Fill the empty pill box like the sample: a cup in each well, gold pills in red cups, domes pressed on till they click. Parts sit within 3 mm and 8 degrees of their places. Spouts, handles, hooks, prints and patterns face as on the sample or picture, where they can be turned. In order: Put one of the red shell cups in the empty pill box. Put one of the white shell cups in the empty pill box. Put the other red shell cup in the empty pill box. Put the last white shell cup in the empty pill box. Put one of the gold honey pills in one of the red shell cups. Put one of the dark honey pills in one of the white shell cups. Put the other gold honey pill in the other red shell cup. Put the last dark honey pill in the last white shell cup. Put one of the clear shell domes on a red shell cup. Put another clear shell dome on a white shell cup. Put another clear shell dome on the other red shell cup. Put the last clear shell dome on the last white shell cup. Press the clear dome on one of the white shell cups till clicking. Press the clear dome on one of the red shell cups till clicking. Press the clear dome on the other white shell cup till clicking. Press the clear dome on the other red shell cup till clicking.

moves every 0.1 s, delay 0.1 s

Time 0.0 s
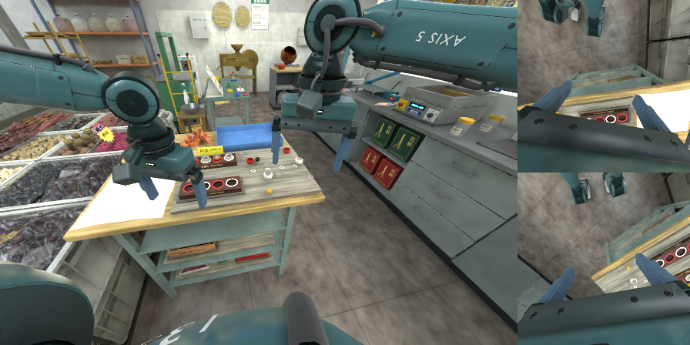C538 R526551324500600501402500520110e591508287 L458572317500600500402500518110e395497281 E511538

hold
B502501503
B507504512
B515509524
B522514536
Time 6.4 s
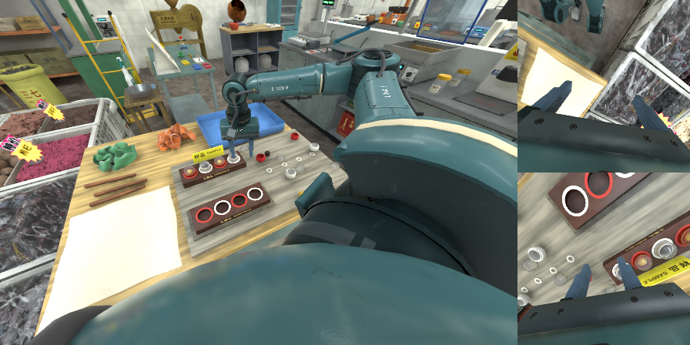C547 R490599365500600500400500490049e562533351 L405568238500600500433500426110e403494165 E453547

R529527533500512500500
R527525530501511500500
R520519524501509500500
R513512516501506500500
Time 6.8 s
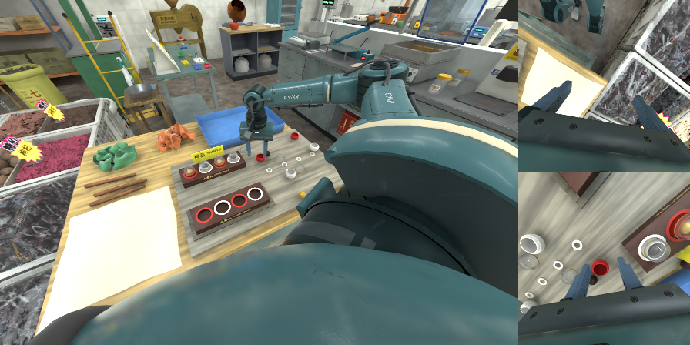C547 R502611379500600500400500507049e567537349 L405568238500600500433500426110e403494165 E453547

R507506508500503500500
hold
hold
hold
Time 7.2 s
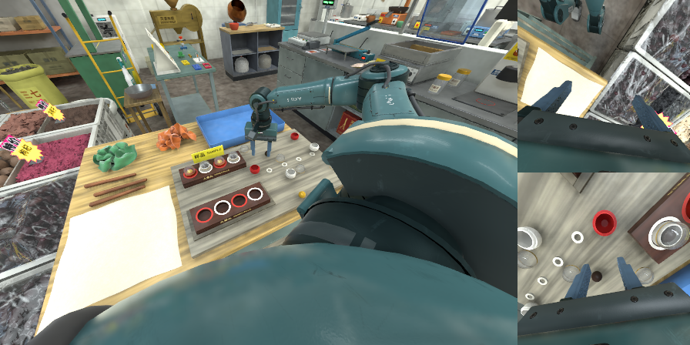C547 R504613382500600500401500511049e568538349 L405569238500600500433500426110e403494165 E453547

hold
hold
R496499490e500497499
R492499480e500496499
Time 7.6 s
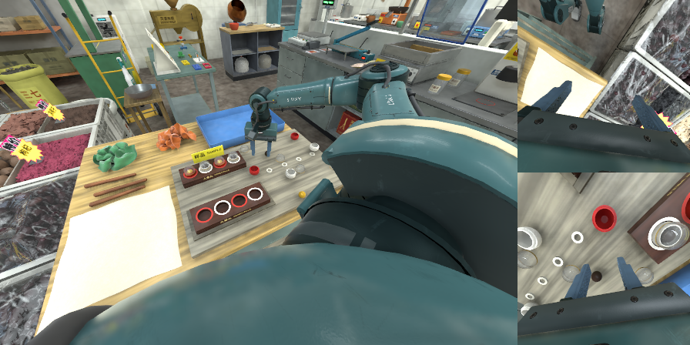C547 R504613382500600500401500511049e568538349 L405569238500600500433500426110e403494165 E453547

R489498471
R488498467
R489500472
R492503481
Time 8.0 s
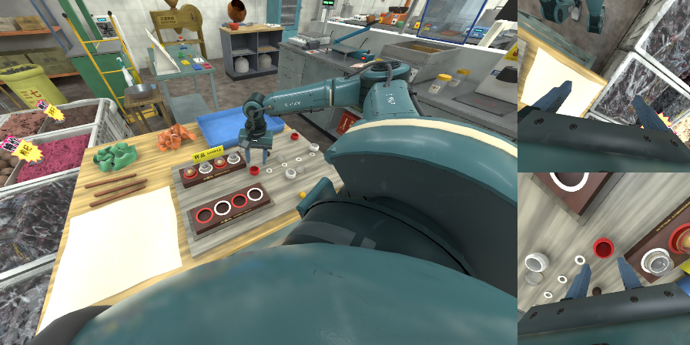C547 R499612369500600500401500511049e569537348 L405569238500600500433500426110e403494166 E453547

R496502491
R499501497
hold
hold
R500505499
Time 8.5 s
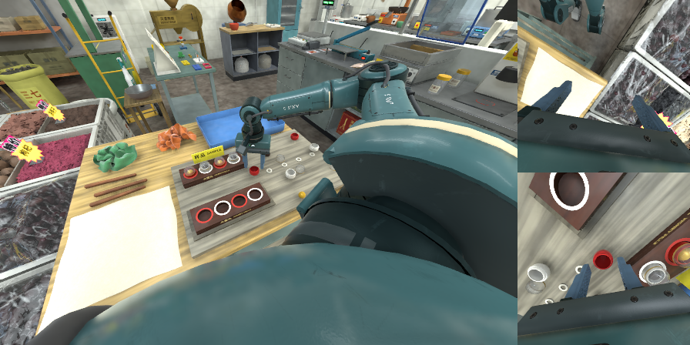C547 R498613365500600500401500511049e568538349 L405569238500600500433500426110e403494166 E453547

R500510498
R501511498
R500510499
R500507500
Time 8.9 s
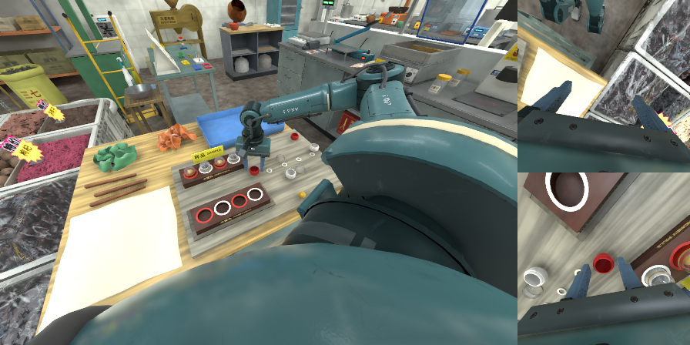C547 R498617365500600500401500511049e567538349 L405569238500600500433500426110e403494166 E453547

hold
hold
R500499500500500500486
hold
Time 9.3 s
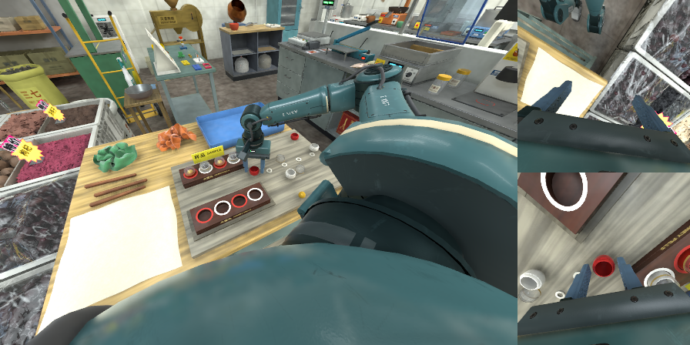C547 R498618365500600500401500511049e567539349 L405569238500600500433500426110e403494166 E453547

hold
hold
R500498500
R499489499
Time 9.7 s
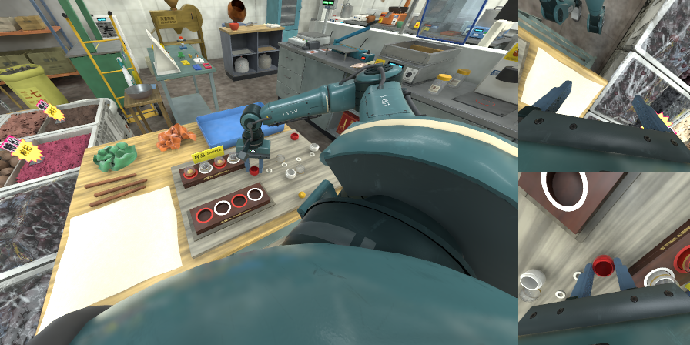C547 R498618365500600500401500511037e567539349 L405569238500600500433500426110e403494166 E453547

R496480495
R487477483
R477479470
R471485461e476492508
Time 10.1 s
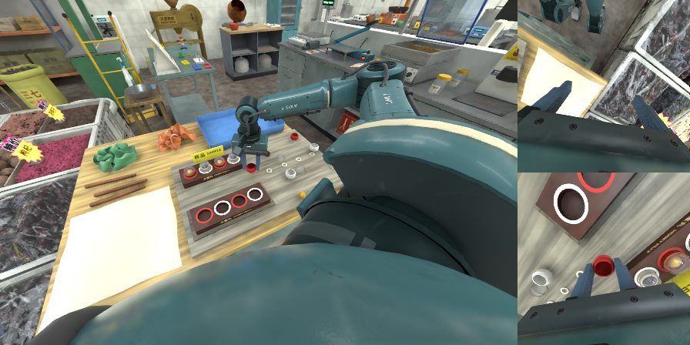C547 R494610360500600500401500511037e567537349 L405569238500600500433500426110e403494166 E453547

R469491458e470491509
R469494457
R469496457
R468498457
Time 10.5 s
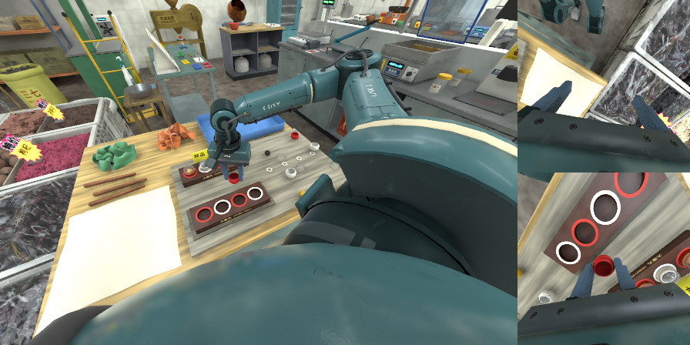C547 R481605341500600500401500511037e555533353 L405568238500600500433499426110e403494165 E453547

R468500457
R469503459
R472504462
R479505471
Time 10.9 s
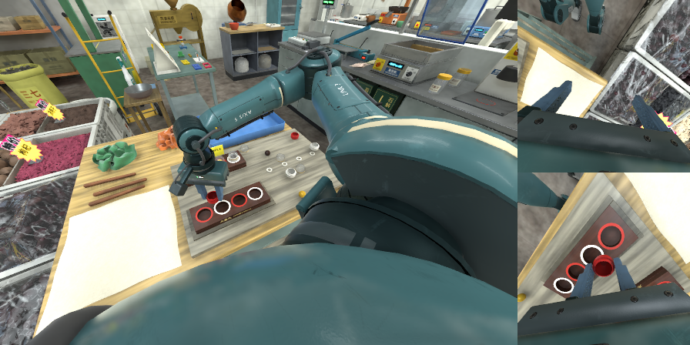C547 R467605323500600500401500511037e535533354 L405568238500600500433500426110e403494165 E453547

R486504481
R493503491
hold
hold
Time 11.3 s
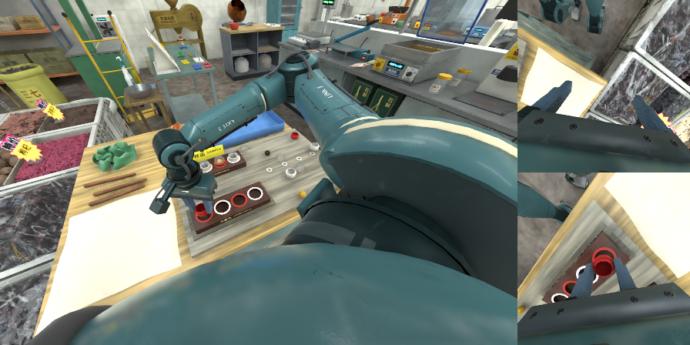C547 R462607316500600500401500511037e524534353 L405568238500600500433500426110e403494165 E453547

hold
hold
R499506501
R499512501
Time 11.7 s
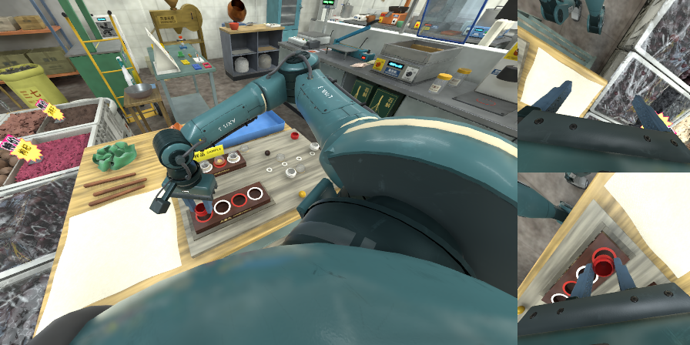C547 R462607316500600500401500511037e524534353 L405568238500600500433500426110e403494165 E453547

R500514501
R501513500
R500509500
R500504500501500500509
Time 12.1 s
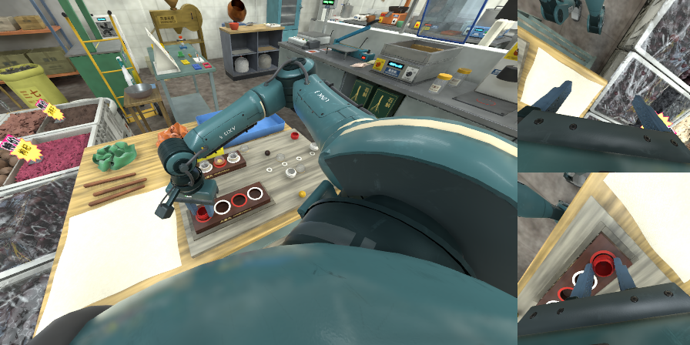C547 R462613316500600500401500511037e524537353 L405568238500600500433500426110e403494165 E453547

hold
R500501499500500500500
R500500500
R500498500
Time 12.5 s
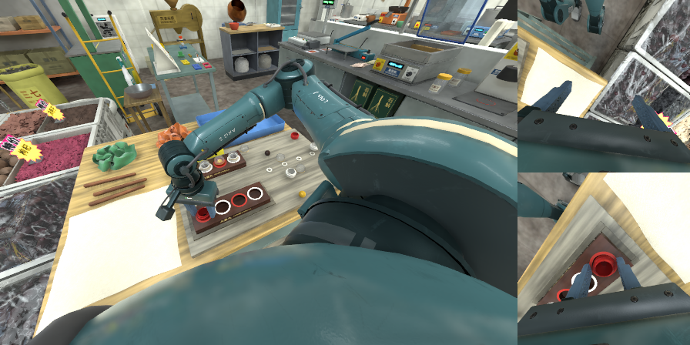C547 R462614316500600500401500511046e523538353 L405568238500600500433500426110e403494165 E453547

R502490501
R507482504
R520482513
R534487522500501500503
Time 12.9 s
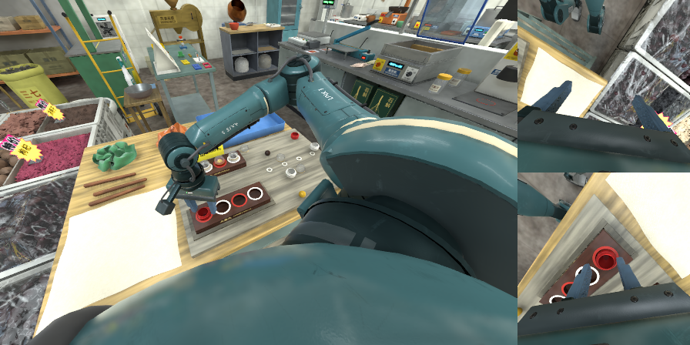C547 R464608317500600500401500511046e526536354 L405568238500600500433500426110e403494165 E453547

R542492527500502500500
R545495528500502500500
R545498529500502499500e560499492
R544499529500502499500
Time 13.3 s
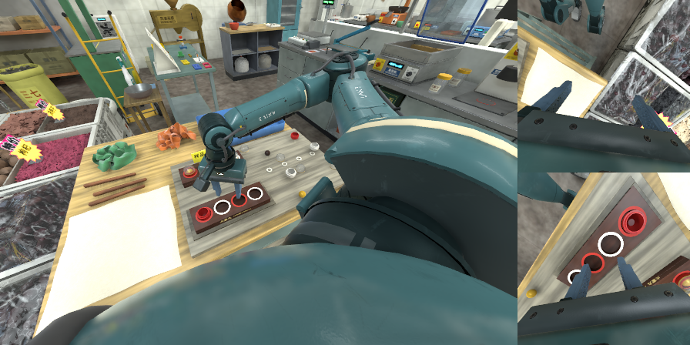C547 R482605329499600500401499514049e549535354 L405568238500600500433500426110e403494165 E453547

R544500528500502500500
R545501527500502500500
R544502528
R544503529500502499500
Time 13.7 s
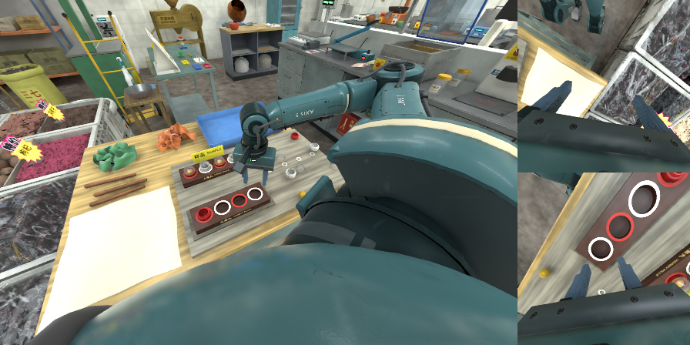C547 R502606342499600500401499517049e573537346 L405568238500600500433500426110e403494165 E453547

R544504529500502499500
R544506528501502499500e534508471
R542508527501502500500e528509473
R538510524500502500500e521507478
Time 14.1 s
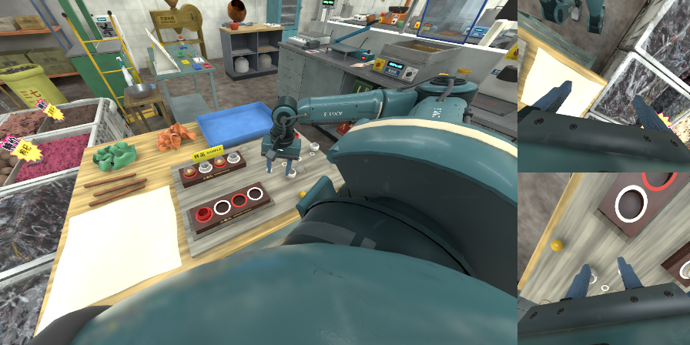C547 R521608354500600500402500520049e591540334 L405568238500600500433500426110e403494165 E453547

R529510518500502499500e512504486
R519510512
R509505506
hold
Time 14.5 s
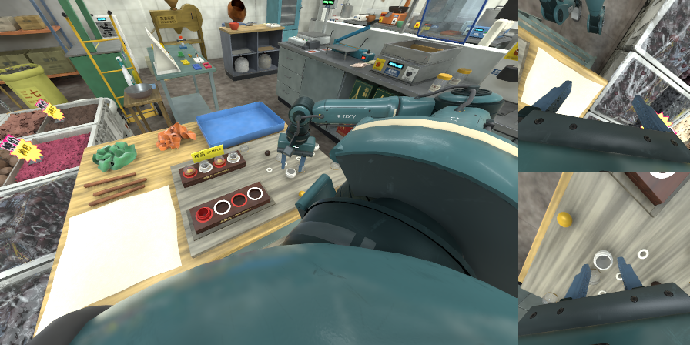C547 R532612361500600500402500522049e597542327 L405568238500600500433500426110e403494165 E453547

R500500500
hold
R499501500
R498506499
R498511498
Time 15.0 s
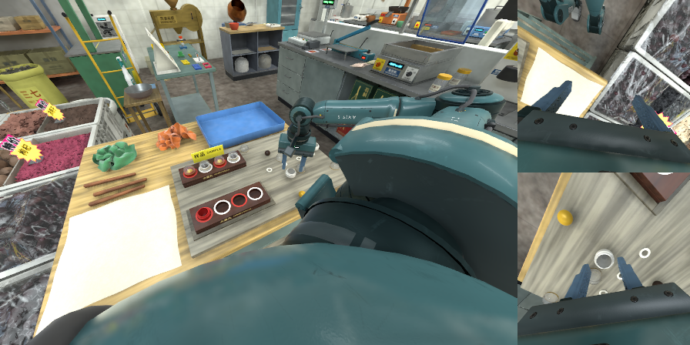C547 R532612361500600500402500522049e597542327 L405568238500600500433500426110e403494165 E453547

R499512499
R500510500
R500506500
hold
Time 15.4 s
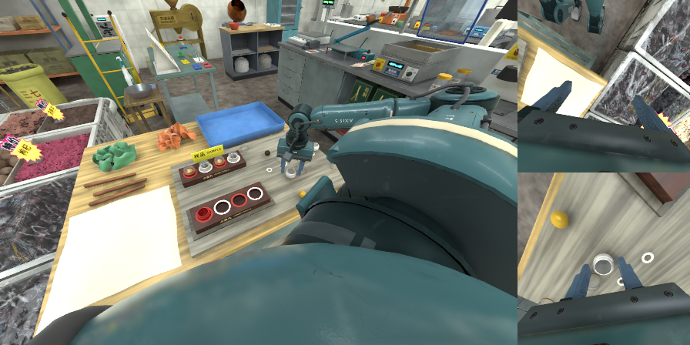C547 R532617361500600500402500522049e596541329 L405568238500600500433500426110e403494165 E453547

hold
R500500500500500501486
hold
R500500500500500500500
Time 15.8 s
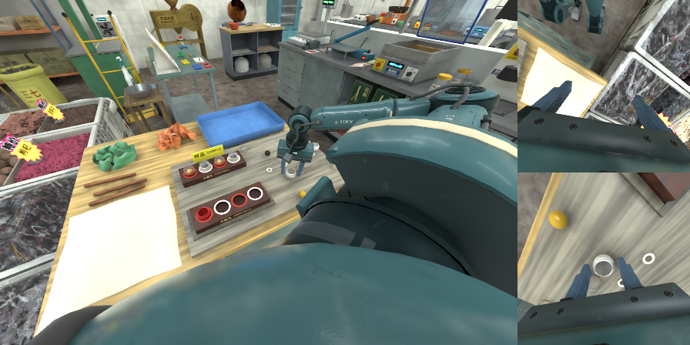C547 R532617361500600500402500522044e596541328 L405568238500600500433500426110e403494165 E453547

hold
R500499500
R499490499
R495481497
